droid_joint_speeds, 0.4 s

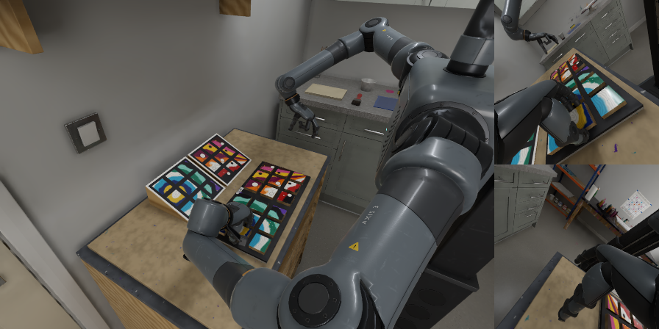R joints 85 78 -105 107 119 -89 -144, 420 -337 125, 0 -1 -100, -100 -1 0, 91, tips 16 -7 124, 28 100 125, 6 100 125, -13 40 66. L joints 20 76 -52 98 -57 51 86, 413 219 47, 1 -10 -99, 0 99 -10, 47, tips 16 -14 123, 26 -78 125, 6 -78 125, -14 -43 56. Torso joints 777. Base. Camera 186 631 645, 37 -71 -60, -88 -48 3

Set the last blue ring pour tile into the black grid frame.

[0.00, 0.00, 0.00, 0.00, 0.00, 0.00, 0.00, 0.06, 0.000, 0.000, 0.000, 0.000, 0.000, 0.000, 0.000, 0.000, 0.000, 0.000, 0.000, 0.000, 0.00, 0.00, 0.00, 0.00, 0.00, 0.00, 0.00, 0.44, -0.001, 0.010, 0.000, 0.000, -0.010, 0.000, 0.000, -0.013, 0.000, 0.000, 0.000, 0.000, 0.000, 0.000, 0.000, 0.000]
